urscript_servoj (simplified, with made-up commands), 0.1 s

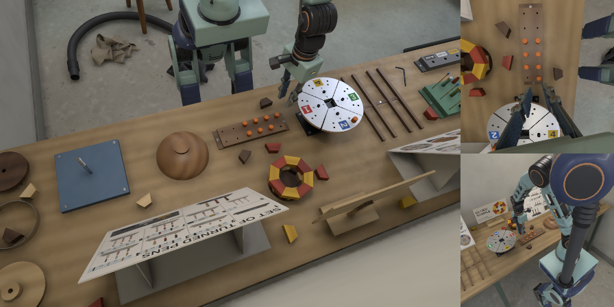R joints -47 21 -37 124 20 41 73, 403 98 953, 0 0 -100, -97 -23 0, 28. Torso joints 376. Base. Camera 855 -318 1662, -40 22 -89, 34 94 8
servoj([-0.8265, 0.3679, -0.6532, 2.1636, 0.3483, 0.7075, 1.2735])
rq_move(204)
set_torso([0.376])
set_base([0.000, 0.000, 0.0000])

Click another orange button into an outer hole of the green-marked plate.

servoj([-0.7623, 0.4670, -0.5945, 2.2030, 0.4630, 0.5966, 1.1362])
set_base([0.000, 0.000, -0.0001])
